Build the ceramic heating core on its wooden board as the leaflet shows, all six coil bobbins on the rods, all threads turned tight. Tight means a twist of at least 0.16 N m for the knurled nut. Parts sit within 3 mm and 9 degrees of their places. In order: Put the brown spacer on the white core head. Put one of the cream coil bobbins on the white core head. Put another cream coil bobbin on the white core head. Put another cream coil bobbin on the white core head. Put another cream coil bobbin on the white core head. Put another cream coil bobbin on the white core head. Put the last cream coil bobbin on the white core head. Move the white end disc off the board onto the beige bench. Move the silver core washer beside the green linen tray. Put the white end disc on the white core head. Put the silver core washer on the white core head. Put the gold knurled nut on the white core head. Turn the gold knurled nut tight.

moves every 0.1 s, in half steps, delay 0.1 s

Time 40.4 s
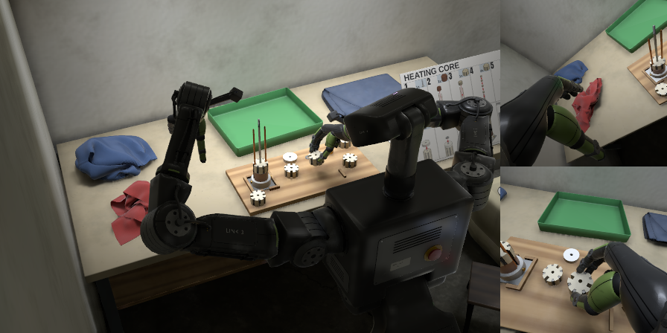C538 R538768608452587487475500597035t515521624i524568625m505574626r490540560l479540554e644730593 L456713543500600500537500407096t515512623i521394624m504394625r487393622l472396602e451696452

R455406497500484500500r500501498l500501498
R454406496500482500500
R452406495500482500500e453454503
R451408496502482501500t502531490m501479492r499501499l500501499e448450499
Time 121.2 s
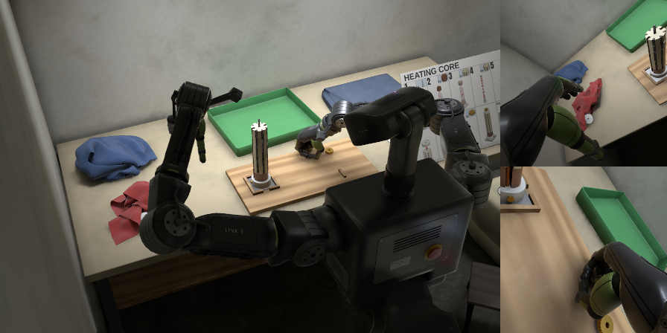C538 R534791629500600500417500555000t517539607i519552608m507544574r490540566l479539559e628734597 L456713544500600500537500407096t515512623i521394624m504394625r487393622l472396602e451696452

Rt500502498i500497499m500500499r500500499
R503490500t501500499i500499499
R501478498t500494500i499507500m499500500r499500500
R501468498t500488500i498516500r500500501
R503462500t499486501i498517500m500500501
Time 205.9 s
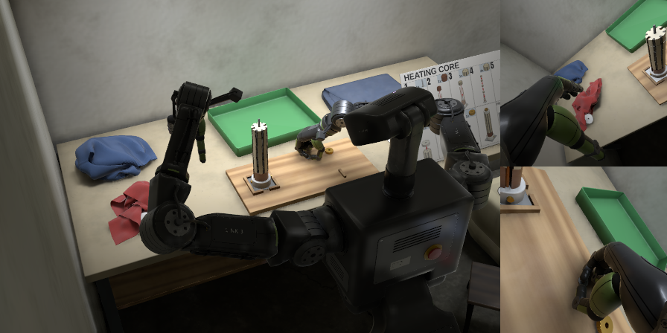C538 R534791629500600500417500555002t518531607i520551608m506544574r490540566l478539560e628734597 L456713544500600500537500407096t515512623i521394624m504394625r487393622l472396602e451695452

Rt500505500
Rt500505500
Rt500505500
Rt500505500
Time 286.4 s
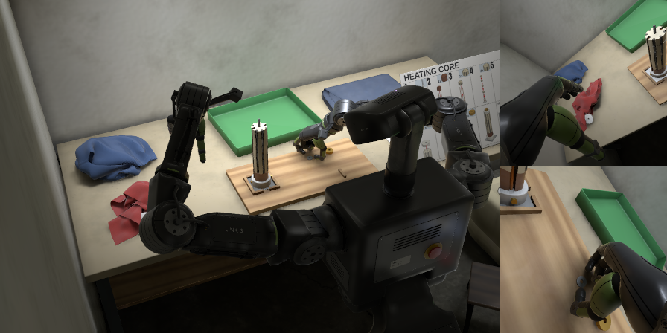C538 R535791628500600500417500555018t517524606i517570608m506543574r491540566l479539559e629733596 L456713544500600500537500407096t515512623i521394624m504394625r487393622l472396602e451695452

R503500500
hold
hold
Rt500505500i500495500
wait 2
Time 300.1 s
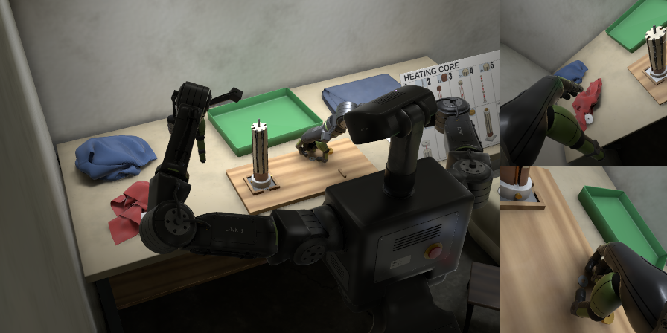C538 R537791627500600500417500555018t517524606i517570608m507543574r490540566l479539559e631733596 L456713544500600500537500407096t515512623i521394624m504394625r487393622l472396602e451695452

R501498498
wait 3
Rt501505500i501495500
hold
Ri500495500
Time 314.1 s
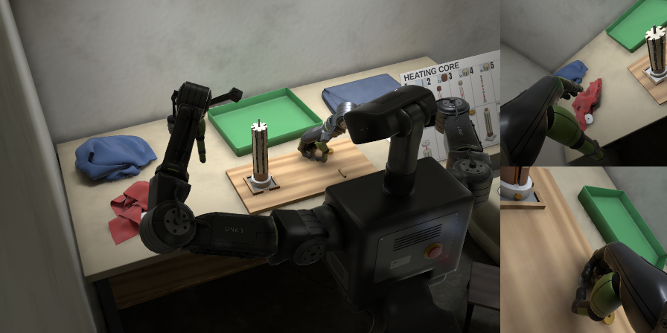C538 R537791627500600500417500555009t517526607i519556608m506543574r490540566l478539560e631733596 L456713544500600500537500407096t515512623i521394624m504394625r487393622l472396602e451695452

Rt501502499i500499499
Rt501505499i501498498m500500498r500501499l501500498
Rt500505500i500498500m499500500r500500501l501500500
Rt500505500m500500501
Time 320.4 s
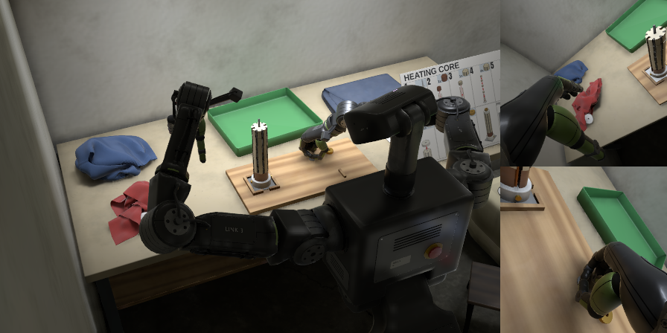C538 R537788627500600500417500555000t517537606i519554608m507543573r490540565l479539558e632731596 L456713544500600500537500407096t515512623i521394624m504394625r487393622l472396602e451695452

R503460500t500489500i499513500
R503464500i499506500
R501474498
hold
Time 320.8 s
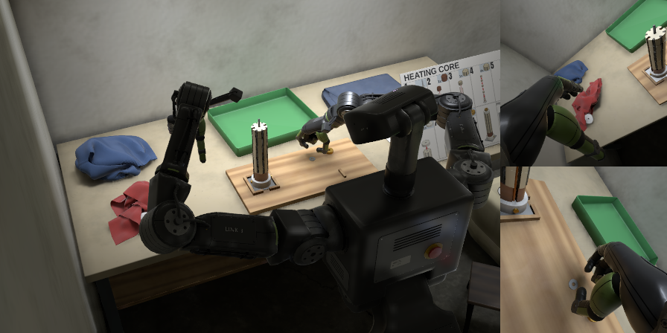C538 R537781627500600500417500555017t517524606i517570608m507543574r490540566l479539560e632728596 L456713544500600500537500407096t515512623i521394624m504394625r487393622l472396602e451695452

hold
R503498500
hold
R503506500
R503524500
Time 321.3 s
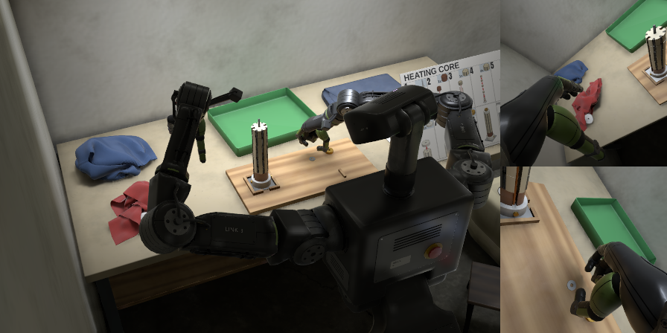C538 R537781627500600500417500555018t517524606i517570608m507543574r490540566l479539560e632728596 L456713544500600500537500407096t515512623i521394624m504394625r487393622l472396602e451695452

R503536500e499510502
R502540497
R501534498
R503526500
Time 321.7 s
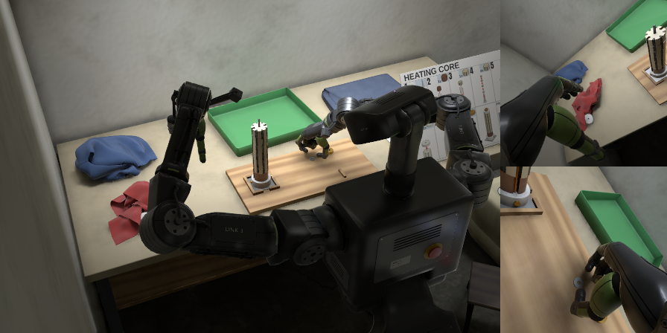C538 R537789627500600500417500555018t517524606i517570608m507543574r490540566l479539560e631731596 L456713544500600500537500407096t515512623i521394624m504394625r487393622l472396602e451695452

R503514500
hold
hold
hold
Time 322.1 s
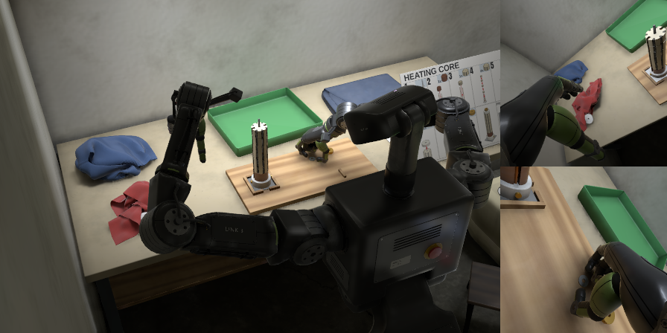C538 R537791627500600500417500555018t517524606i517570608m507543574r490540566l479539560e631732596 L456713544500600500537500407096t515512623i521394624m504394625r487393622l472396602e451695452

hold
Rt500505500i501495500
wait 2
Ri500495500
Rt500501500i500495500
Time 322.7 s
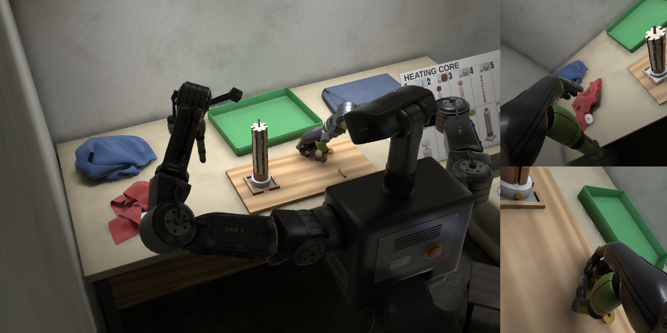C538 R537791627500600500417500555011t517529606i518566608m507543574r490540566l479539560e631732596 L456713544500600500537500407096t515512623i521394624m504394625r487393622l472396602e451695452

Rt500501500i500495500
Rt500503500i501495500
Rt500504500i501495500
Rt500504500i500495500
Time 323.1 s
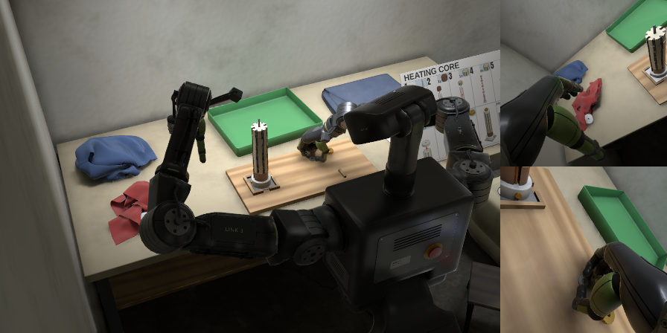C538 R537791627500600500417500555006t517531607i518559608m507543574r490540566l479539560e631732596 L456713544500600500537500407096t515512623i521394624m504394625r487393622l472396602e451695452

Rt500504500i500495500
Rt500503500i500495500
Rt500503500i501495500
Rt500503500
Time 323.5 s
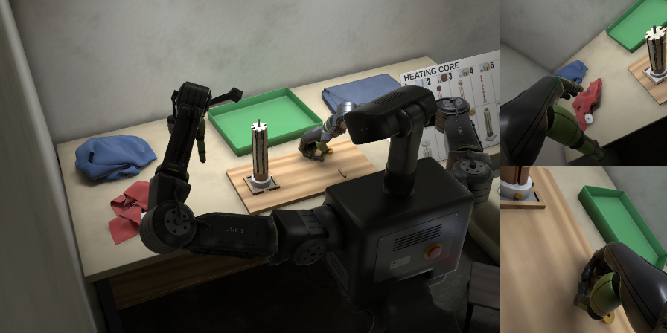C538 R537791627500600500417500555000t517535607i519554608m507543574r490540566l479539560e631732596 L456713544500600500537500407096t515512623i521394624m504394625r487393622l472396602e451695452

Rt500501499i500498499
Rt501503498i501496498m500500497r500500497l500500498
Rt501503498i501496498l501500497
Rm500500497r500500497
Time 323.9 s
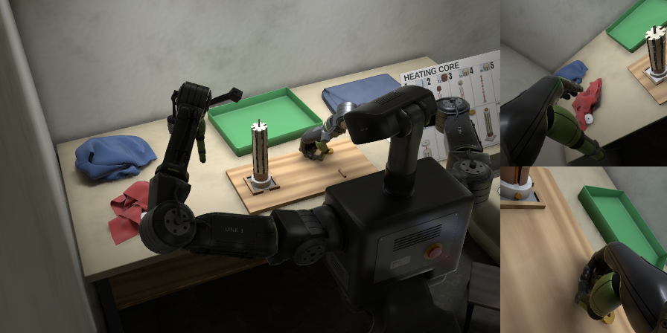C538 R537791627500600500417500555000t518538606i520550607m507543572r490540565l479539559e631732596 L456713544500600500537500407096t515512623i521394624m504394625r487393622l472396602e451695452

Rt500502500i500499500m500500497r500500497l501501497
Rm500500497r500500497l500500498
R503496500
R503484500t500498500i499504500m499500500r499500500l500500501
R503472500t500493499i498513500m500500504r500500503l500500502
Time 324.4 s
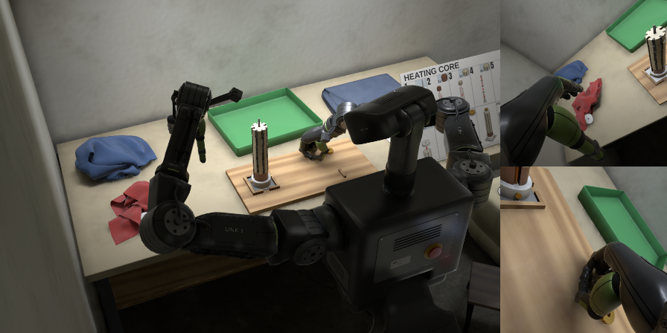C538 R537791627500600500417500555000t518538606i520550608m507543568r491540561l479539555e631732596 L456713544500600500537500407096t515512623i521394624m504394625r487393622l472396602e451695452

R502464497t499489499i498516500m500500506r500500504l500499503
R502462497t499488501i498516500r500500504
R503462500t499491502l500500502
R503468500t500495501
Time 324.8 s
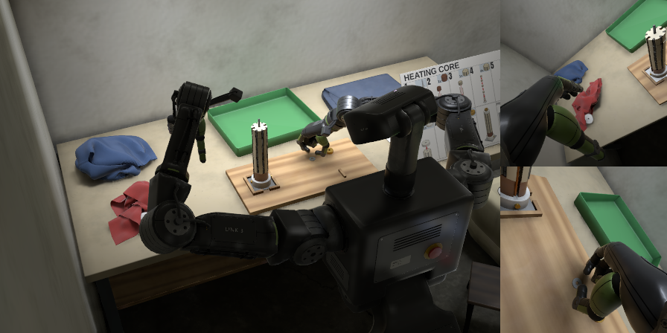C538 R537784627500600500417500555011t517528605i518565608m506543574r490540564l479539558e632730596 L456713543500600500537500407096t515512623i521394624m504394625r487393622l472396602e451695452

R501480498t500498500r500500501
Rl500500501
hold
R503498500
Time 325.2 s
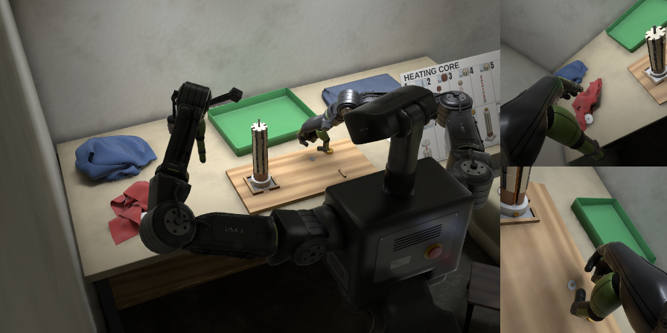C538 R537780627500600500417500555018t517524606i517570608m506543574r490540566l478539560e632728596 L456713544500600500537500407096t515512623i521394624m504394625r487393622l472396602e451695452

R503502500
R503516500
R503530500
R500538500
R500538500e494512501
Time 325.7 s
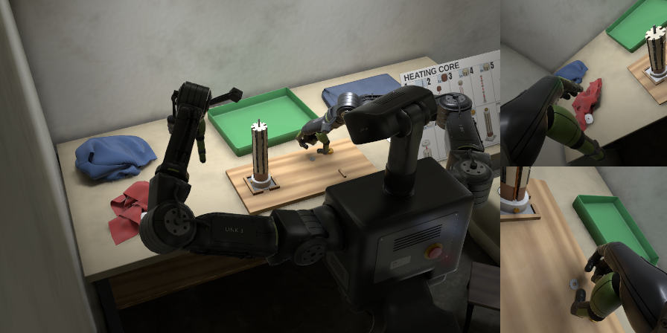C538 R537785627500600500417500555018t517524606i517570608m506543574r490540566l478539560e631731596 L456713544500600500537500407096t515512623i521394624m504394625r487393622l472396602e451695452

R503528500
R503516500
R504508498
R501502498
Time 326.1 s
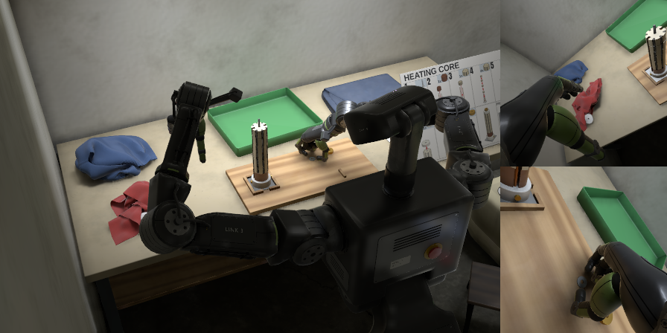C538 R537791627500600500417500555018t517524606i517570608m506543574r490540566l478539560e631732596 L456713544500600500537500407096t515512623i521394624m504394625r487393622l472396602e451695452

hold
hold
Rt500505500i500495500
hold
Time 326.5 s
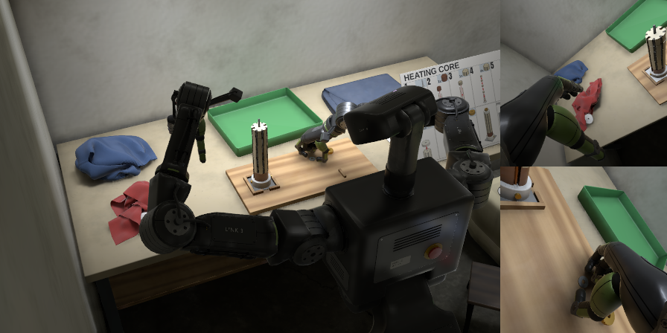C538 R537791627500600500417500555017t517524606i517569608m506543574r490540566l478539560e631732596 L456713544500600500537500407096t515512623i521394624m504394625r487393622l472396602e451695452

hold
Ri501495500
Rt501501500i501495500
Rt501502500i501495500
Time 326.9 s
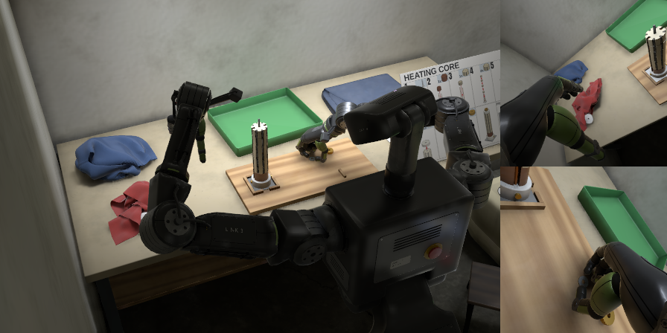C538 R537791627500600500417500555010t517529606i518564608m506543574r490540566l478539560e631732596 L456713544500600500537500407096t515512623i521394624m504394625r487393622l472396602e451695452

Rt500503500i500495500
Rt500504500i500495500
Rt500504500i500495500
Rt500504500i501495500
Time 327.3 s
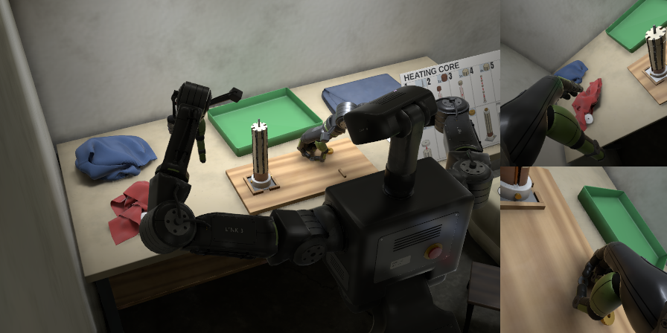C538 R537791627500600500417500555003t518533607i518557608m506543574r490540566l478539560e631732596 L456713544500600500537500407096t515512623i521394624m504394625r487393622l472396602e451695452

Rt500503500i501495500
Rt500503500i501495500
Rt500503500
Rt500504500
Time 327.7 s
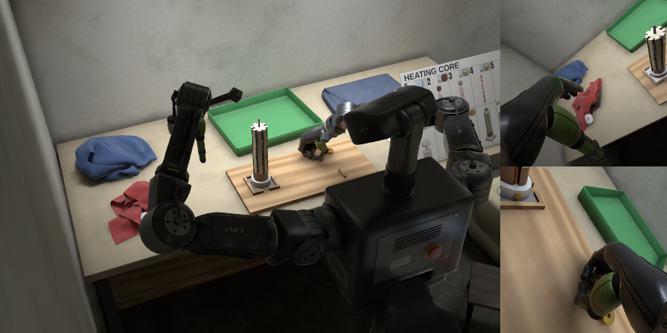C538 R537791627500600500417500555000t518536607i520551608m506543574r490540566l478539560e631732596 L456713544500600500537500407096t515512623i521394624m504394625r487393622l472396602e451695452

hold
Rt500505500
Rt500505499
Rt500502498i500498498m500500499
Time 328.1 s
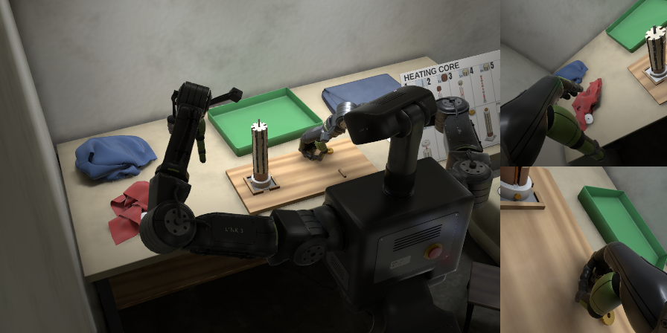C538 R537791627500600500417500555000t517540607i519552609m506543574r490540566l478539560e631732596 L456713544500600500537500407096t515512623i521394624m504394625r487393622l472396602e451695452

Rt500502498i500497498m500500497r500501498l501501498
R503496500m500500498r500500498l501500498
R503486500t501498500i500503500
R503472500t500490500i498512500m500500501r500500501l500500501
R504464498t499486500i498516500m500500502
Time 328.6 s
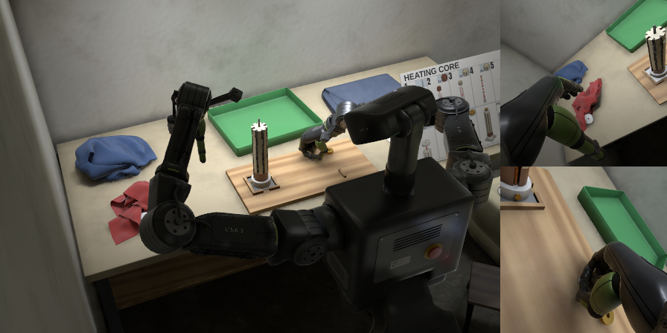C538 R537789627500600500417500555000t517539606i519552608m507543572r490540564l479539558e631731596 L456713544500600500537500407096t515512623i521394624m504394625r487393622l472396602e451695452

R504462498t499487500i498516500r500500502
R503462500t500492501l500500501
R501468498t500496500
R501480498
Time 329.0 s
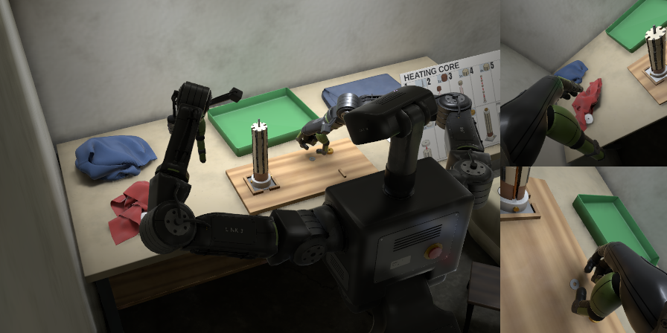C538 R537782627500600500417500555017t517525607i517570608m507543574r490540566l479539559e632728596 L456713543500600500537500407096t515512623i521394624m504394625r487393622l472396602e451695452

hold
hold
R503514500
R503532500
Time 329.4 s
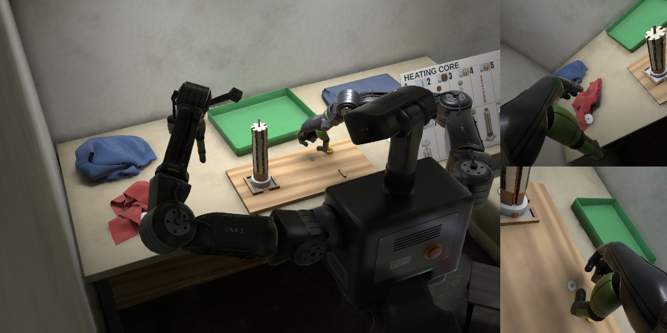C538 R537780627500600500417500555018t517524606i517570608m507543574r490540566l479539560e632728596 L456713544500600500537500407096t515512623i521394624m504394625r487393622l472396602e451695452

R503540500
R501538498
R501530498
R503518500e497502500
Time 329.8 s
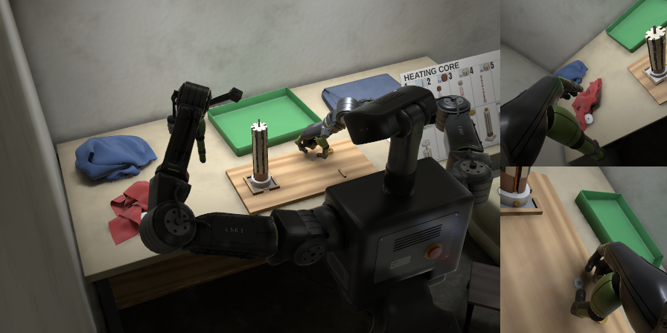C538 R537789627500600500417500555018t517523606i517570608m507543574r490540566l479539560e631733596 L456713544500600500537500407096t515512623i521394624m504394625r487393622l472396602e451695452

R503508500
hold
hold
hold
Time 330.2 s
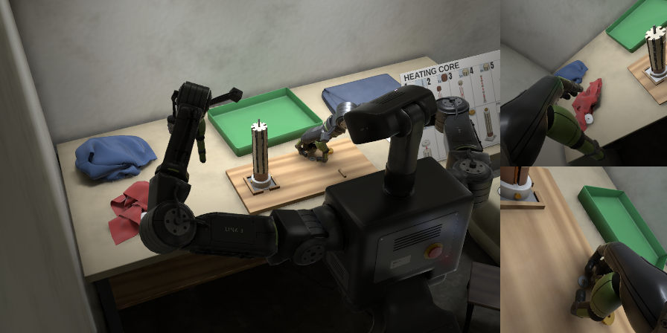C538 R537791627500600500417500555018t517523606i517570608m507543574r490540566l479539560e631732596 L456713544500600500537500407096t515512623i521394624m504394625r487393622l472396602e451695452

Rt501505500i501495500
hold
Ri500495500
Ri500495500
Rt500501500i500495500
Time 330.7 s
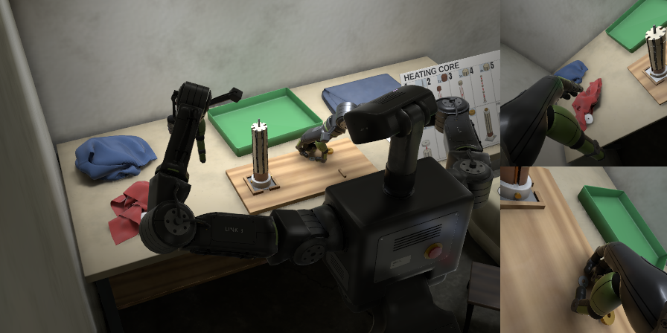C538 R537791627500600500417500555012t518528606i518566608m507543574r490540566l479539560e631732596 L456713544500600500537500407096t515512623i521394624m504394625r487393622l472396602e451695452

Rt500501500i501495500
Rt500503500i501495500
Rt500504500i501495500
Rt500504500i500495500
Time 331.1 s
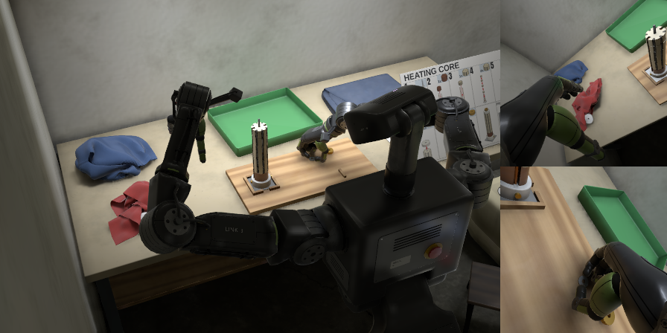C538 R537791627500600500417500555006t518530607i519559608m507543574r490540566l479539560e631732596 L456713544500600500537500407096t515512623i521394624m504394625r487393622l472396602e451695452

Rt500504500i500495500
Rt500503500i501495500
Rt500503500i501495500
Rt500503500
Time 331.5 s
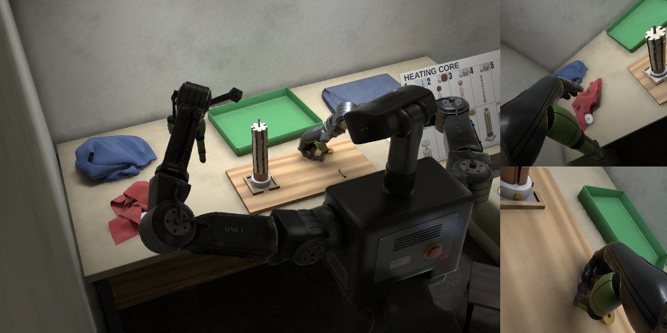C538 R537791627500600500417500555000t518535607i519553608m507543574r490540566l479539560e631732596 L456713544500600500537500407096t515512623i521394624m504394625r487393622l472396602e451695452

Rt500501499i500498499r500500499
Rt500503498i500496498m500500497r500500497l500500497
Rt500504498l501500497
Rm500500497r500500497
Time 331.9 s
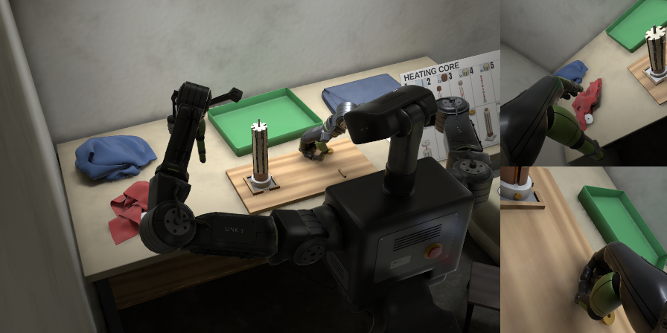C538 R537791627500600500417500555000t518537606i519549607m507543572r490540564l479539557e631732596 L456713544500600500537500407096t515512623i521394624m504394625r487393622l472396602e451695452

Rt500502500i500499500m500500497r500500497l501501498
Ri500499499m500500497r500500497l500500498
R503494500l500500498
R503484500t500498500i499504500m499500500r499500500l501500500
R501472498t500493500i498514501m499500502r500500503l500500502
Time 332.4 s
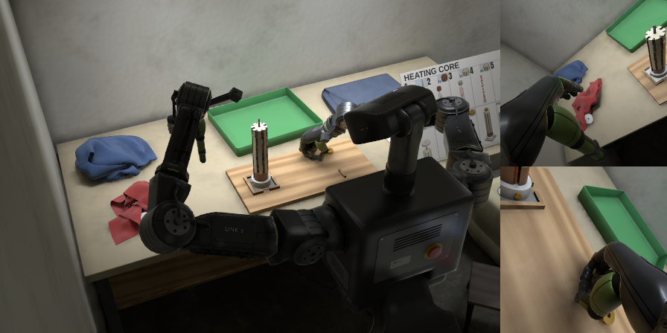C538 R537791627500600500417500555000t518538606i519550607m507543568r490540561l479540555e631732596 L456713544500600500537500407096t515512623i521394624m504394625r487393622l472396602e451695452

R502466497t499489499i498516500m500499504r500500504l500499504
R504462498t499488501i498516500r500501503
R503462500m500500502r500500502l500500502
R503468500t500496501m500501502r500500502l500500501
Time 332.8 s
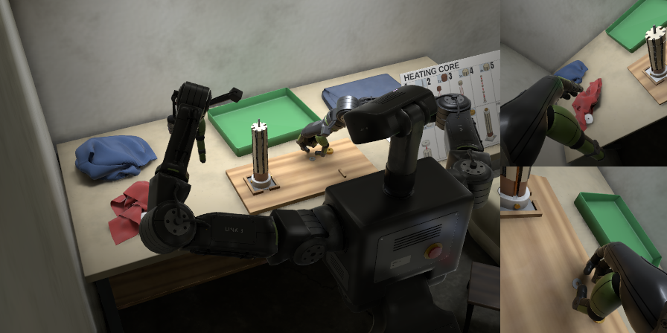C538 R537783627500600500417500555013t517526606i517567608m507542572r490540565l479539559e632729596 L456713543500600500537500407096t515512623i521394624m504394625r487393622l472396602e451695452

R501480498
hold
Rm500500501
hold
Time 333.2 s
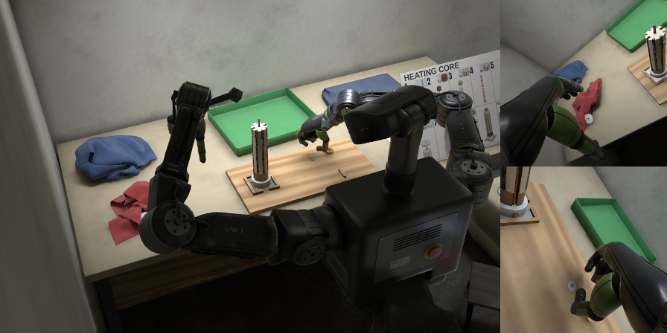C538 R537780627500600500417500555018t517524607i517570608m506543574r490540566l479539559e632728596 L456713544500600500537500407096t515512623i521394624m504394625r487393622l472396602e451695452

R503502500
R503516500
R503530500
R503538500
R504538498
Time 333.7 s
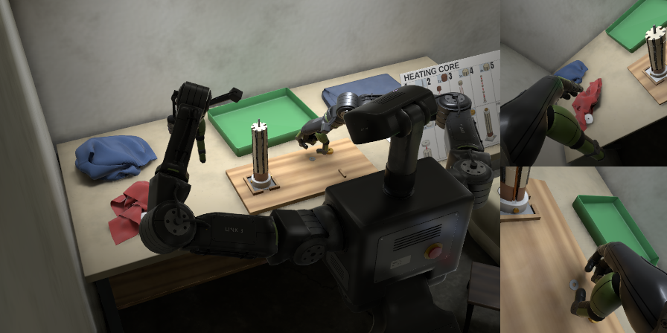C538 R537784627500600500417500555017t517524607i517570608m506543574r490540566l479539559e631730596 L456713543500600500537500407096t515512623i521394624m504394625r487393622l472396602e451695452

R504528498
R503518500
R502508501
hold
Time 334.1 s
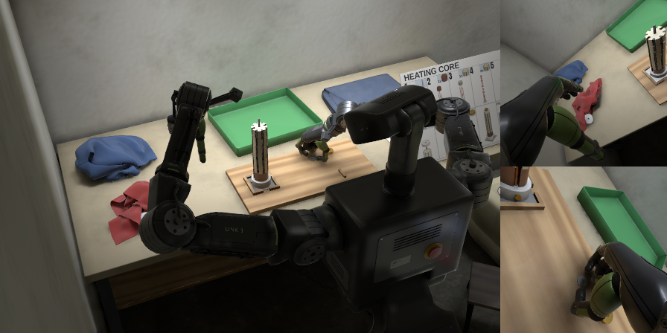C538 R537791627500600500417500555017t517524607i517570608m506543574r490540566l479539559e631733596 L456713544500600500537500407096t515512623i521394624m504394625r487393622l472396602e451695452

hold
hold
Rt501505500i501495500
hold
hold
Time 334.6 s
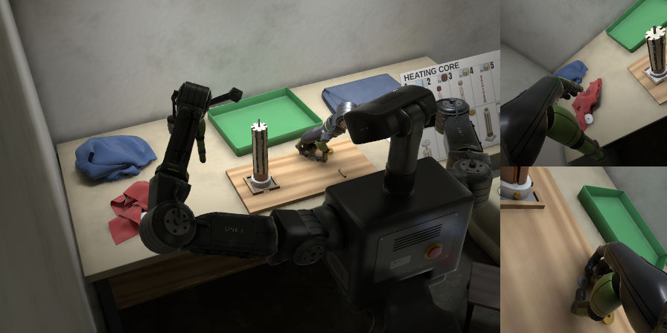C538 R537791627500600500417500555013t518527607i518566608m506543574r490540566l479539559e631733596 L456713544500600500537500407096t515512623i521394624m504394625r487393622l472396602e451695452

Rt500502500i500495500
Ri500495500
Rt499497500i500495500
Rt499496500i500495500
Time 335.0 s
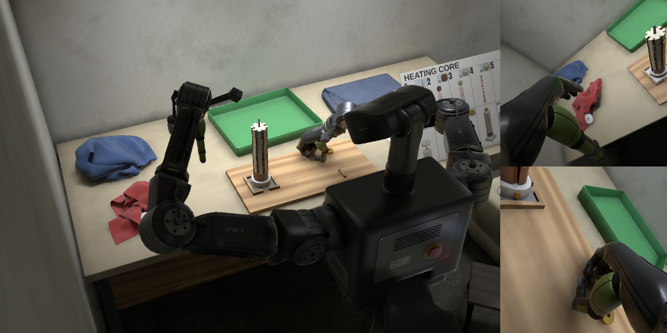C538 R537791627500600500417500555008t518529607i518561608m506543574r490540566l479539559e631733596 L456713544500600500537500407096t515512623i521394624m504394625r487393622l472396602e451695452

Ri501495500
Ri501495500
Ri501495500
Ri500495500
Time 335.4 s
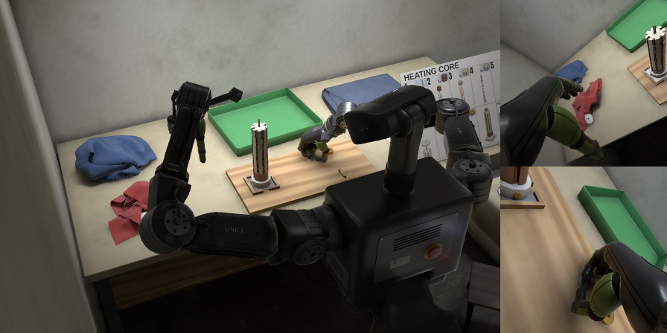C538 R537791627500600500417500555009t517526607i519556608m506543574r490540566l479539559e631733596 L456713544500600500537500407096t515512623i521394624m504394625r487393622l472396602e451695452

Rt501501500i500499500
Rt500505499i500498499m500500498r500501498l500501499
Ri500498500m500501500r500501500l500500501
Rt500505500l500500501
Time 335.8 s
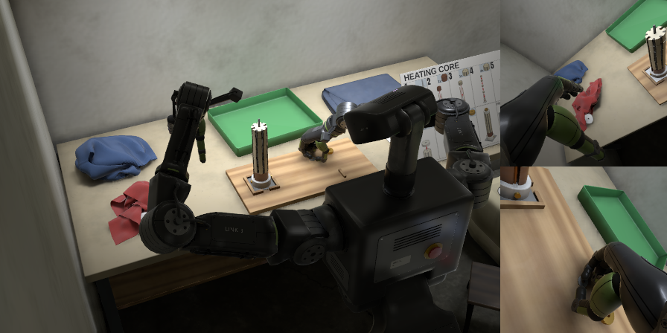C538 R537791627500600500417500555005t517528606i519553608m506543573r490540565l478539559e631733596 L456713544500600500537500407096t515512623i521394624m504394625r487393622l472396602e451695452

Rt500505500m500500501r500500501
Rt500505500
Rt500505500
Rt500505500
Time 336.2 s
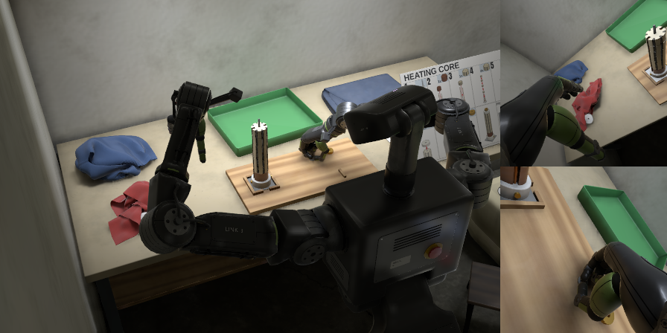C538 R537791627500600500417500555000t517535606i519551608m507543574r490541566l478539560e631733596 L456713544500600500537500407096t515512623i521394624m504394625r487393622l472396602e451695452

Rt500505500
Rt500505500
Rt500505500
Rt500500499i500499499
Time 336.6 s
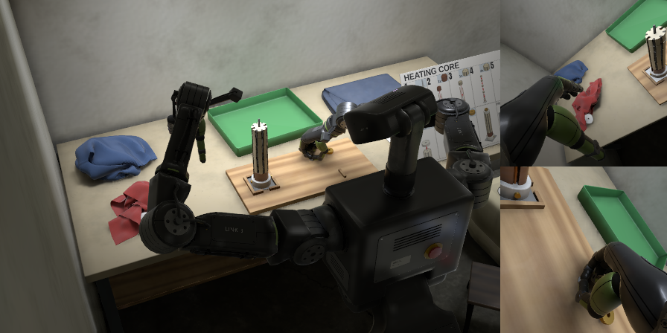C538 R537791627500600500417500555000t517540607i519552608m507543574r490541566l478539560e631733596 L456713544500600500537500407096t515512623i521394624m504394625r487393622l472396602e451695452

R502490497t500498499i500500499e503488500
R502478497t500492500i499507500
R503468500t500488501i498515500
R503464500t500487500i498517500
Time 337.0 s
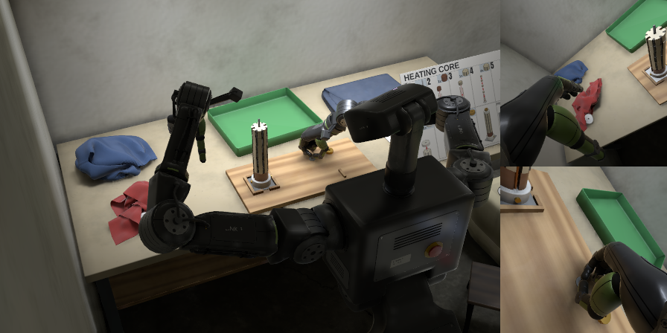C538 R537788627500600500417500555003t517533607i518558608m507543574r490541566l478539560e632731596 L456713544500600500537500407096t515512623i521394624m504394625r487393622l472396602e451695452

R503462500
R503464500t500495500
R503474500t500498500
R501488498
